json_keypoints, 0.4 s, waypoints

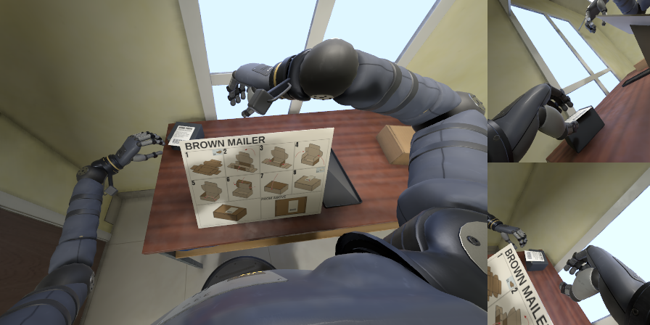R 465 -111 1150, 34 16 -93, 84 40 38, 24, tips 15 27 124, 21 66 125, 4 67 126, -13 67 122, -28 69 109. L 612 168 920, 36 -77 -53, -22 48 -85, 30, tips 15 -24 125, 21 -69 125, 4 -69 125, -12 -70 122, -28 -72 109. Base. Head -16 54. Camera 120 -20 1407, 56 -16 -81, -28 -96 0
{"right": {"points": [424.1, -130.1, 1261.4, 446.5, -119.4, 1141.9, 483.5, -101.9, 1158.6], "thumb": [15.2, 27.3, 124.1], "index": [21.0, 66.4, 125.3], "middle": [4.0, 66.7, 125.5], "ring": [-12.5, 67.3, 122.0], "little": [-27.7, 68.6, 109.2]}, "left": {"points": [569.1, 260.7, 983.8, 606.4, 180.2, 899.3, 617.4, 156.3, 941.5], "thumb": [14.7, -24.4, 124.5], "index": [21.1, -69.2, 125.1], "middle": [3.9, -69.2, 125.1], "ring": [-12.2, -69.9, 121.9], "little": [-27.7, -72.0, 109.3]}, "base": [0.0, 0.0, 0.000], "head": [-0.281, 0.944]}

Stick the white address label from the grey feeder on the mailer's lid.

{"right": {"points": [424.7, -130.2, 1261.2, 446.9, -119.5, 1141.6, 484.3, -101.9, 1158.4], "thumb": [15.2, 27.5, 124.1], "index": [21.0, 66.6, 125.4], "middle": [4.0, 67.1, 125.0], "ring": [-12.5, 67.2, 122.1], "little": [-27.6, 68.4, 109.1]}, "left": {"points": [601.8, 230.8, 960.9, 640.2, 147.8, 880.8, 648.8, 129.1, 913.8], "thumb": [14.8, -30.2, 124.3], "index": [21.1, -65.2, 125.1], "middle": [3.9, -64.2, 125.1], "ring": [-12.1, -63.4, 121.8], "little": [-27.8, -65.5, 109.3]}}
